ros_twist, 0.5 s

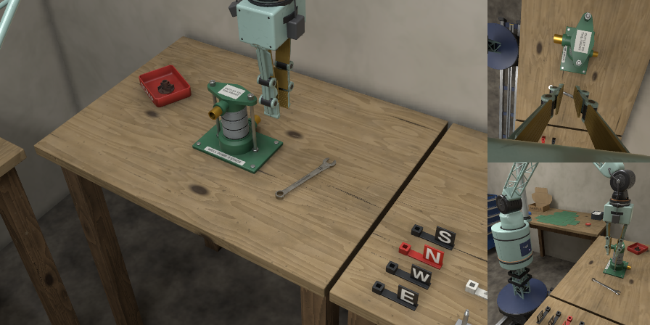R 848 -119 186, 0 0 -100, 100 4 0, 28. Camera -50 -753 997, 58 48 -66, 58 -81 -8

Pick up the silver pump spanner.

twist: {linear: {x: -0.015, y: -0.094, z: -0.111}, angular: {x: 0.02, y: 0.00, z: 1.31}}
gripper: {position: 0.034}
